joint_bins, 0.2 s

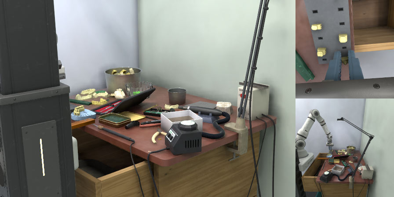R joints 40 28 124 0 28 -45, 387 -279 33, 0 0 -100, -8 100 0, 11. Torso joints 421. Base. Camera -1098 339 469, 78 -56 -27, -58 -81 -2

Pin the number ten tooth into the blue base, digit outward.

128 123 128 128 133 127 1 128 128 128 128
